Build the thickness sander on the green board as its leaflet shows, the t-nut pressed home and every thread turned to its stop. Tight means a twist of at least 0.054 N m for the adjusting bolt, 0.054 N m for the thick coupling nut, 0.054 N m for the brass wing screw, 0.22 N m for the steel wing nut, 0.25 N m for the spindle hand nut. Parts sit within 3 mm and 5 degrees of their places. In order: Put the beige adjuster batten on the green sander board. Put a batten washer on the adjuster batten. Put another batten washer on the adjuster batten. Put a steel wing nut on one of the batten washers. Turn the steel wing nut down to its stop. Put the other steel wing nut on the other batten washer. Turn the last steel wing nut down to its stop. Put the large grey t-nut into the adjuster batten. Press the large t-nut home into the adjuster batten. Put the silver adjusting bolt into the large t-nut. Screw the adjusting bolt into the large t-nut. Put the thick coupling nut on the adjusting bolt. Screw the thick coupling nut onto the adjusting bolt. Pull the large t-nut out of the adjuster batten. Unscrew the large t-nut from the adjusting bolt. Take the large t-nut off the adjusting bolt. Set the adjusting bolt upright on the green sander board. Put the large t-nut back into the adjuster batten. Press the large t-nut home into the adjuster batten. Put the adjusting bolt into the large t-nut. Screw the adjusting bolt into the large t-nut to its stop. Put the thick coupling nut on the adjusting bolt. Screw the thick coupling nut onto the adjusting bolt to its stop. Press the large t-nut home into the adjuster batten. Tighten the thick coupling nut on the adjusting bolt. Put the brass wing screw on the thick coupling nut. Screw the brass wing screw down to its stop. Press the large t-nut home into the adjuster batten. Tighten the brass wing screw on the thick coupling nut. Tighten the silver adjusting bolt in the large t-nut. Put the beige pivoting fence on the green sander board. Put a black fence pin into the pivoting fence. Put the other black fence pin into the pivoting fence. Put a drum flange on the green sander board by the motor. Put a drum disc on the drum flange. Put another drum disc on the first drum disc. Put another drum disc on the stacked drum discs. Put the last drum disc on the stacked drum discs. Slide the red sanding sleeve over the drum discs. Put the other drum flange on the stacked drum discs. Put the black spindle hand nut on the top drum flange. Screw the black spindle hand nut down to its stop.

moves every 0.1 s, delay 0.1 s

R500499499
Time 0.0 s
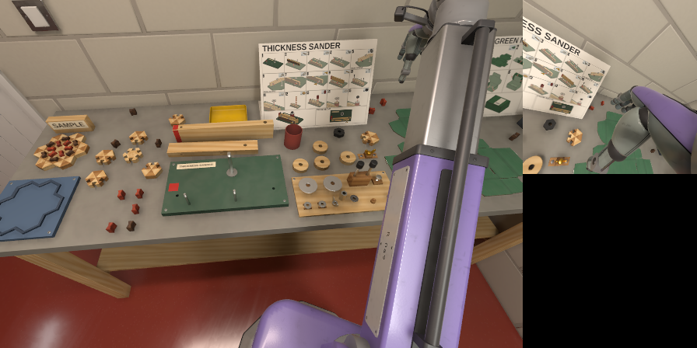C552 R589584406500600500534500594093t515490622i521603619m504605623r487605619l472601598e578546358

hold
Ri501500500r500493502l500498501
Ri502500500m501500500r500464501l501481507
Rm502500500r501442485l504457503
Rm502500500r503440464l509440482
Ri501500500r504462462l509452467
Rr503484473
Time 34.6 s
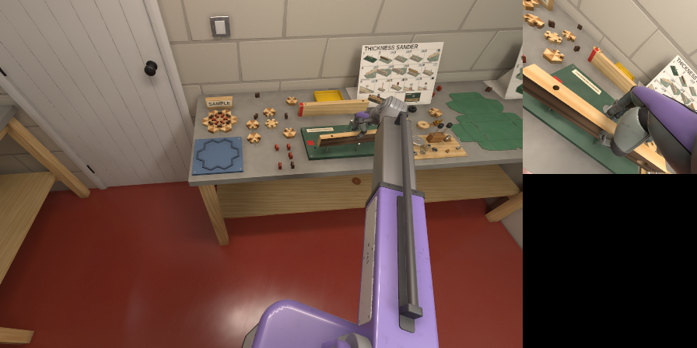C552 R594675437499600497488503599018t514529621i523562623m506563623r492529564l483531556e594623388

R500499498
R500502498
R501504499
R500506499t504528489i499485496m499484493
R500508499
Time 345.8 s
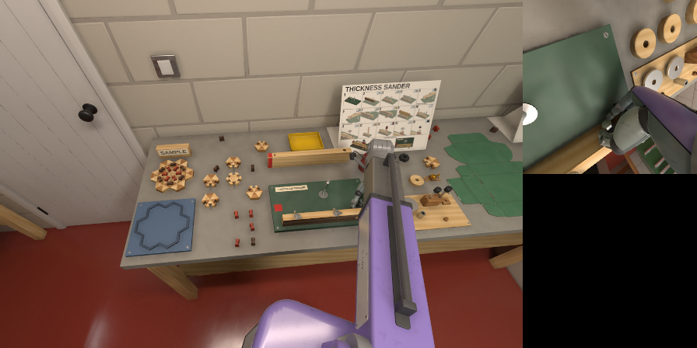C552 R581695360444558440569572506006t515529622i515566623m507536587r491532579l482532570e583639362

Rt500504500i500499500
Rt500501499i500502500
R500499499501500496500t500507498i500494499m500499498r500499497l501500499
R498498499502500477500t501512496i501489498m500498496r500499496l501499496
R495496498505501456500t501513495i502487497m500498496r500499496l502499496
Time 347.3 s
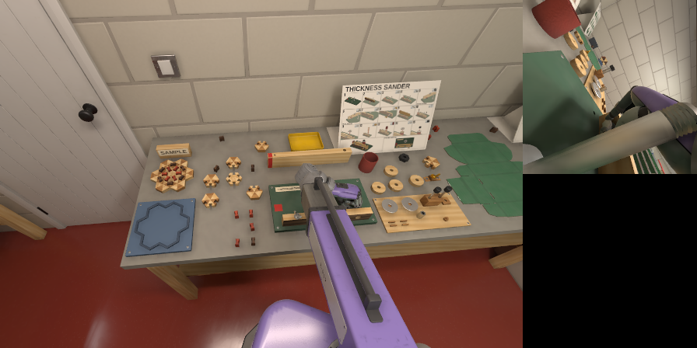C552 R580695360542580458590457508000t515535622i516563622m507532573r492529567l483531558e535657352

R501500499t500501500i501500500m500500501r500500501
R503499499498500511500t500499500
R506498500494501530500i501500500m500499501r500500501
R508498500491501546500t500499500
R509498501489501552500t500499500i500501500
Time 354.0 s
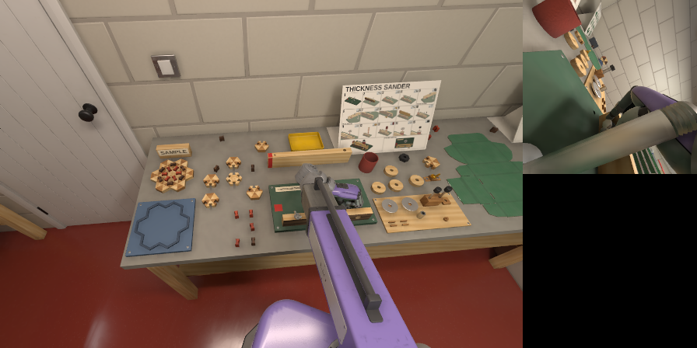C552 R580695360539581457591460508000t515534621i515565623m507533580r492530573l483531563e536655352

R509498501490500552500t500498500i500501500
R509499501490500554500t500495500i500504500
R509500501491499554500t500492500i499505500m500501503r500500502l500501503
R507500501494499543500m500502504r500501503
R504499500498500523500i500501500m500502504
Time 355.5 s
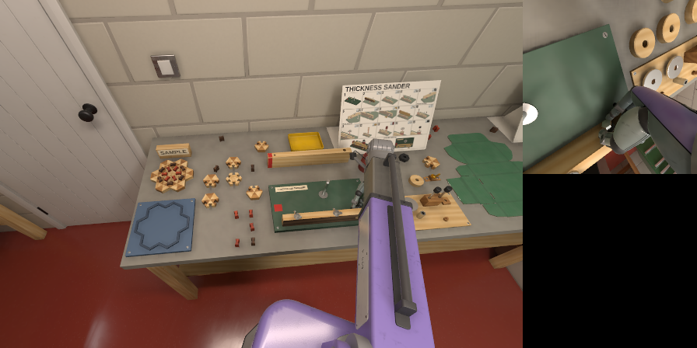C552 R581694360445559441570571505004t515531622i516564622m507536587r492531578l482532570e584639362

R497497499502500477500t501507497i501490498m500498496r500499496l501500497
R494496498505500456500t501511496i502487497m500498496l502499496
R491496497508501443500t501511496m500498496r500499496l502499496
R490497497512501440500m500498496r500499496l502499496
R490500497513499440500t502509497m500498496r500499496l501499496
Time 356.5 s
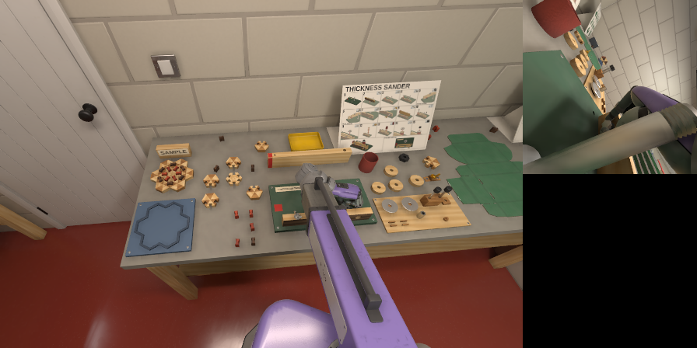C552 R580694360543580458590456508000t515534620i516562622m507532576r492529569l484530560e535656352

Rm500500497r500500496
Rt501505499i501493499m500500499r500500499
Rt500499500i501500500m500500502r500500502l500500501
R502499500498500511500
R506498500495501530500t500498500i500501500
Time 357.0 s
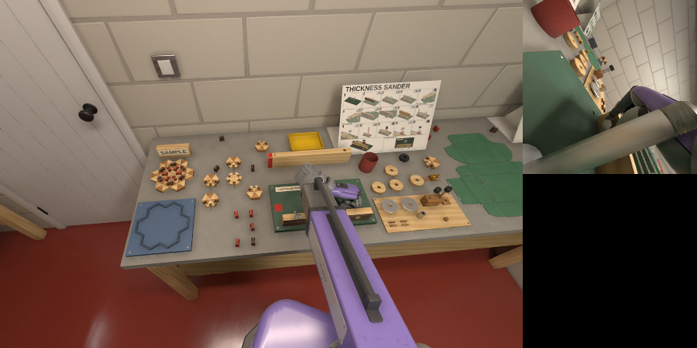C552 R580694360543580458589456507000t515535621i516563622m507532573r492528567l484530558e535657352

R508498500492501546500
R509498501489501552500t500498500
R509499501489499553500t500495500i499504500m500500501l500500501
R508500501491499553500t500493500i499506500m500502505r499502505l500501506
R507500500495499543500t500494501m500502506l499501507
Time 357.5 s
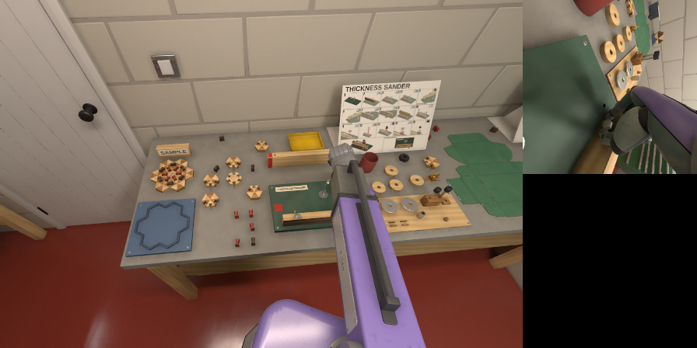C552 R581695360482582445596526508002t515531621i516565623m507532575r492528569l483530559e560640358

R504499500498500523500t500497501i499502500m500501506r499502505l499501505
R501499499m500501505r500501503
Ri500499500r500501504l500501502
R500500499500500500500m499501503r500501504l500501506
Rm499501502r500501504
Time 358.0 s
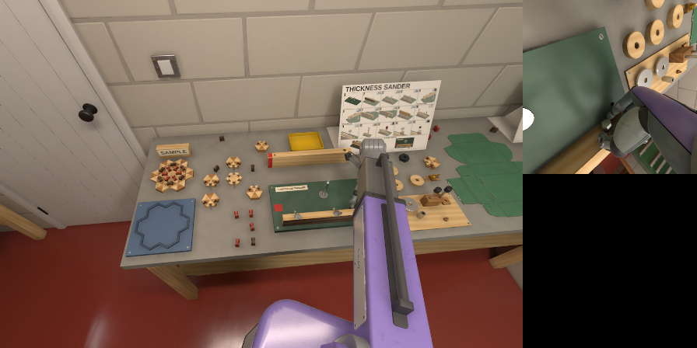C552 R581694360453566442579561507011t515525622i515570623m507534583r491530576l482531565e577638361

R501500499500500502500t500502500i500497500m500502503r500501502l500501504
R502500499499500508500t501505500i501494499m500502502r500501500
R502501499499500513500i501494499r500500499
R502500499499501511500t500504500
Rt500504500i500501500
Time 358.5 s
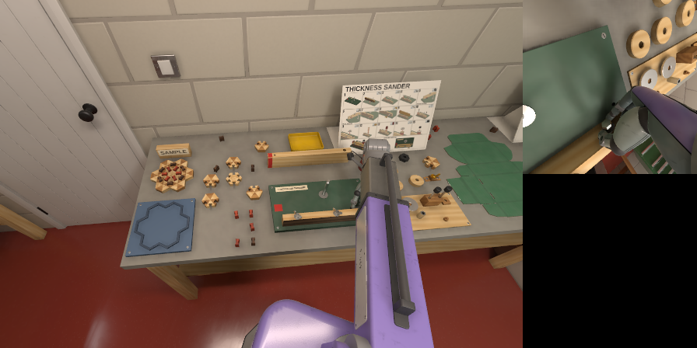C552 R581694360448561441573568506006t515529622i516564622m506536587r491532579l482532571e582639361

Rt500501500i500504501
Rt500505498i500499500m500499498r500499497l500500499
R500500499500500499500t501510496i501491498m500498496r500499496l501499496
R500499499501500495500t501512496i501487497m500498496r500499496
R498498499502500477500t500498501i500503501m500501502r500500501l500500502
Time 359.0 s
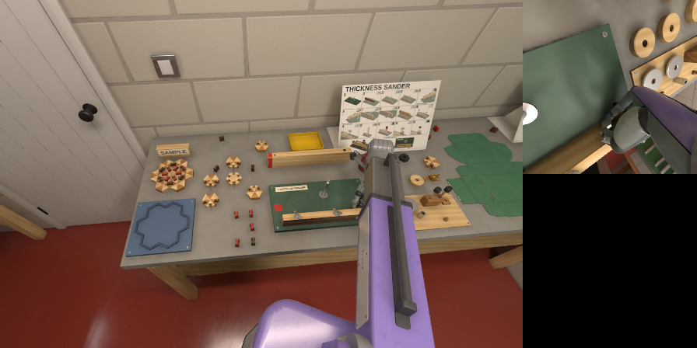C552 R581694360445559441570571505000t515535621i516563622m506535584r491531576l482532568e584639362

R494496498505500456500t500503499i500499500m500501501r500500501l500501502
R491496497509501443500t501510497i501494499m500499497r500499496l501500498
R491498497512501441500t501512496i501490498r500499496
R492500497512499440500i501489498m500498496r500499496l501499496
R492501498511498444500t501512496i502488497m500499496r500499496l501499496
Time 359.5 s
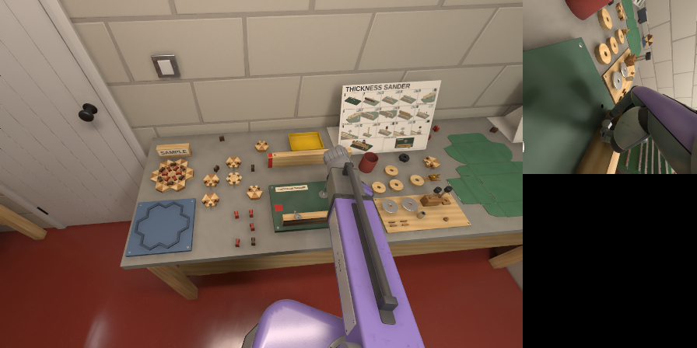C552 R581694360505587451600498508000t515535621i516563622m506534581r492530574l483531566e553642355

R494501499507498463500t502513496m500499496r500499496
R498501499503499484500m501499496r500499496l501500496
Rm501499496r500499496l501500497
Rm500499496r500499496l501500497
Rm500499496r500499496l500500498
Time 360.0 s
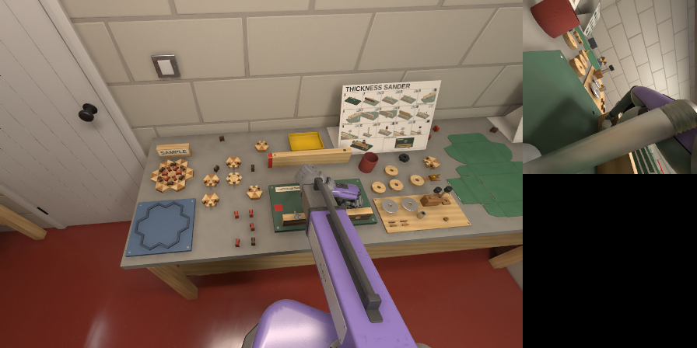C552 R580694360543580458589456508000t515535621i516562622m507532576r492529569l484531560e535657352

hold
Rm500500497r500500497l500501499
R502500500
hold
Rt501513496m500501498r500501497
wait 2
Rt501507498i501494499m500500501r500500499
R502499500500500504500t500500499i500501500r500500501
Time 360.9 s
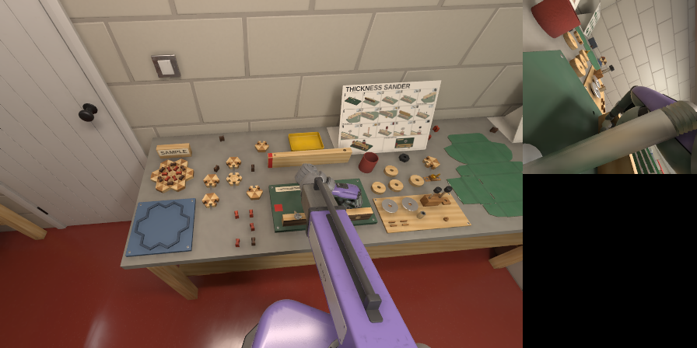C552 R580694360543580458589456508000t515535622i516562622m507533570r492529564l483531557e535657352

R505498500497501521500t500499500
R508498500493501539500i500501500
R509498500490501550500t500499500
R508499501489500553500i500501500
R508499501490499553500t500496499i500505500m500500501
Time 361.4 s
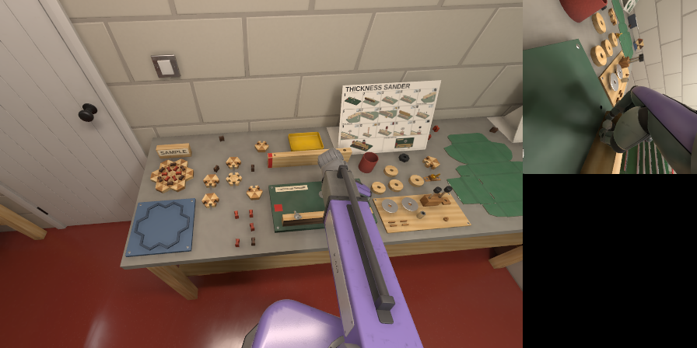C552 R581695360497586449599508508001t515532622i516564622m507533571r492529566l483531557e550644355

R508500501493499550500t500491499i499508500m500500503r499500503l499501504
R506500501496499533500t500491500m500500508l499500506
R503499500499500514500t500495501m500500509r499502509l500500510
Rm499503510l500500506
R500499499i500499500r500502506l500501504
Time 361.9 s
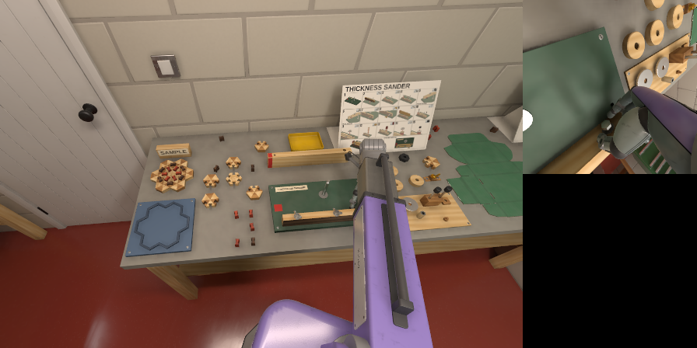C552 R582694360453566441579561506014t515523622i515572622m507533579r491530573l482531565e577638361

R500499499500500500500m499503505r500501503l500501502
R501500499500500505500t500505500i500500501m500502504r500501503l500501505
R501501499499500512500t500506500i500497501
R502501499499500514500t500506500i500494500l500500503
R501500499t500505500i500493500
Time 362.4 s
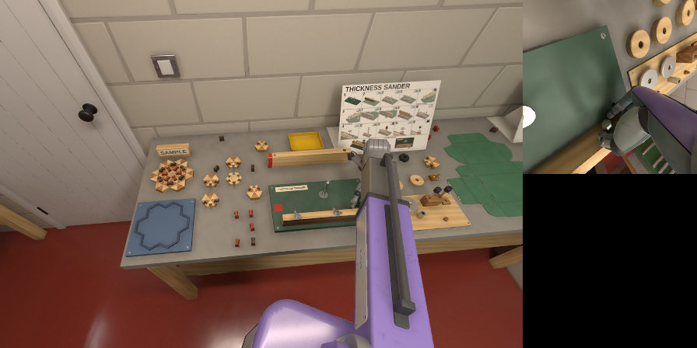C552 R581694360447561441573569506010t515528622i515570623m506536587r491532579l482532570e581639361

Rt500505500i500494499
Rt500501500i500499500
Rt501505498i501495499m500499499r500499498l501500499
Rt501509496i501490498m500498496r500499496l501499497
R499498499501500487500t501512495i502486497m500498496l502499496
R496497499503500466500t501510496m500498496r500499496l502499496
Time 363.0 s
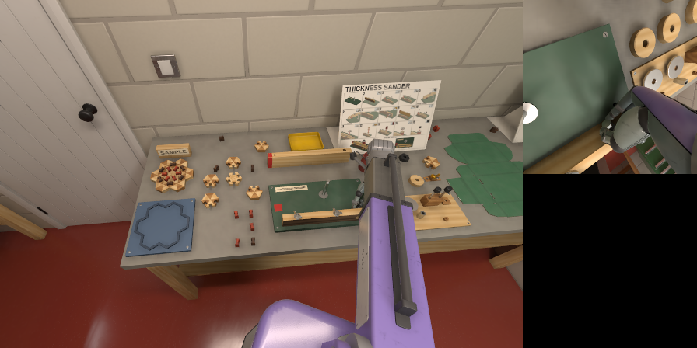C552 R581694360445559441570571506000t515534621i516563622m506535585r491531577l482531568e584639361

R492496498507500449500t501512496i502488497m500498496r500499496l502500496
R491497497511501441500t502513496i502488497m500498496r500499496l501499496
R491498497513501440500m500499496r500499496l501499496
R491501497512499440500t502511497i502488497m500499496r500499496l501499496
R492502498509498452500t501510497i501490497m500499496r500499496
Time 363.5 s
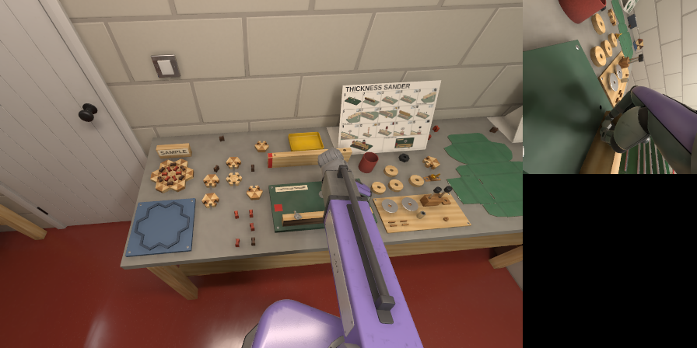C552 R581694360513587452599489508000t515535621i516562622m506533579r492529572l484530562e550643354

R496501499505498473500t501508498i501492498m501499496r500499496l500500498
Rm501499496r500499496l500501499
R501500500501500499500t502510497i502487497r500500496l500501499
R500500500t502512496i502487497m500500497r500500496l500501499
R500500500500500500500l500501499
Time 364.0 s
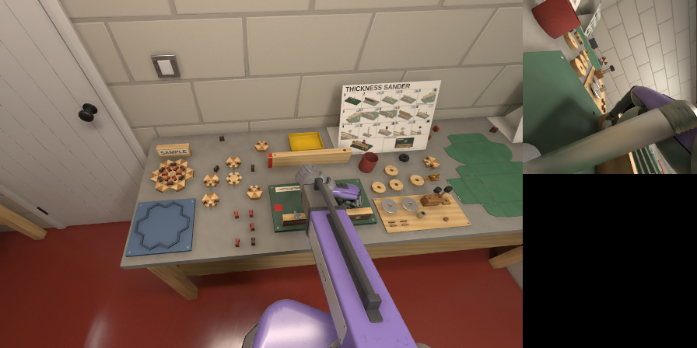C552 R580694360543580458590456508000t515535621i516562622m507531573r492528567l483530558e535656351

Rt502509497i502490498
Rt500503499i500497499m500500501r500500501l500500501
R501499499499500504500t500499500i500501500
R504499500496501521500
R507498500493501539500t500499500i500501500
R509498500490501550500t500498500
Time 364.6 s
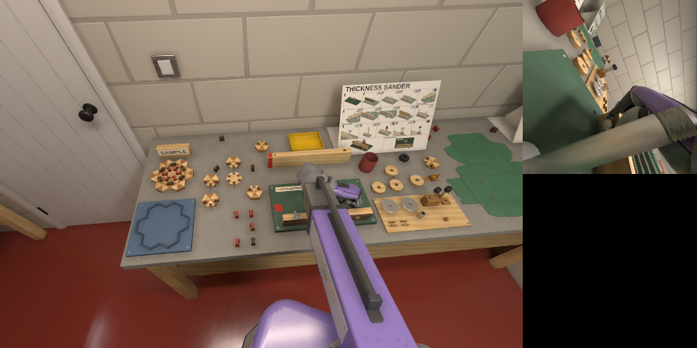C552 R580695360534583456594466509000t515534622i516564623m507532573r492528567l483531558e538653352

R509499500489500553500t500497500i499502500
R509500501490499553500t500493500i499505500m500501503r500500503l500500502
R508500501492499550500t500493500m500500506r500500505l500500508
R506500501496500533500t500496500i500502500m499503509r500500505l500500506
Rr500501504l500500504
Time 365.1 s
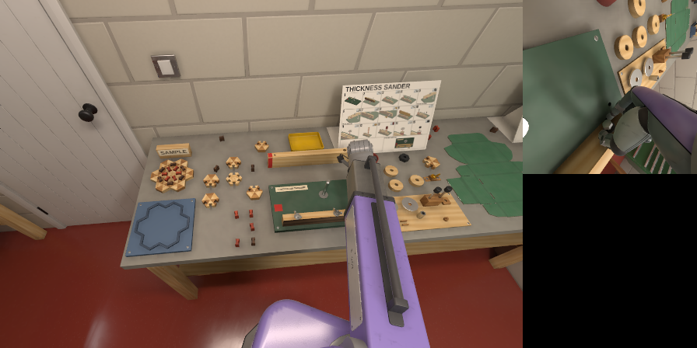C552 R581695360461572442585552507008t515528622i515569623m507532576r492528570l483531560e572638360

R500499499m499501505r500501503l500500502
R499499499500500500500m500501503r500501503l500500502
R500499499m500501503r499501503l500501502
Rm500501503r499502503l499502506
Rm500501502r499502503
